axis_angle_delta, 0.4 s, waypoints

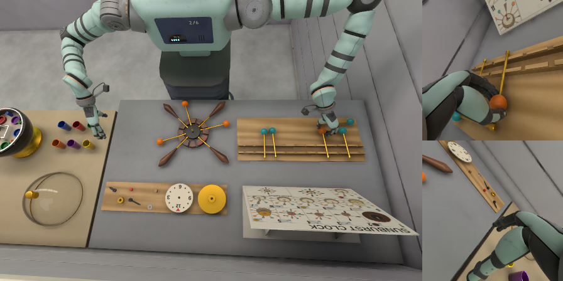R 380 -362 841, 0 -1 -100, 99 11 0, 81, tips 13 -10 103, 18 89 104, 3 90 105. L 353 556 767, 1 0 -100, -67 -74 -1, 22, tips 13 -23 104, 20 -58 105, 5 -57 105. Base. Camera 731 146 1619, -35 -7 -93, -4 100 -6

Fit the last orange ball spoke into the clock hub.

right position: 0.0 0.0 0.0
left position: 0.0 -0.1 1.8; gripper: 0.7; thumb: 0.1 -1.3 -0.4; index: -0.1 0.7 -0.2; middle: 0.0 0.6 -0.2
base: 0.0 0.0 0.0
